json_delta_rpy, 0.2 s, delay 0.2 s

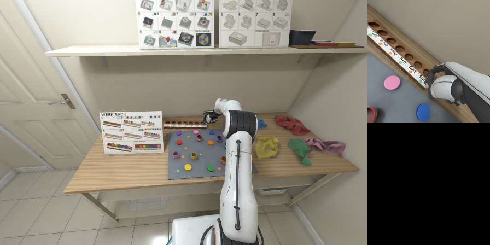R 802 -137 39, -14 1 -99, 99 5 -14, 0, tips 46 111 134, 40 149 174, 8 57 91, -14 54 83, -31 54 77. Base. Camera 27 149 736, 77 -7 -63, -9 -100 0

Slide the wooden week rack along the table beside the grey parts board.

{"arm": {"position": {"x": 4.0, "y": -20.8, "z": -0.8}, "rotation": {"roll": -0.1, "pitch": 0.0, "yaw": -1.8}, "index": {"index_x": 0.5, "index_y": 1.6, "index_z": 0.0}}}
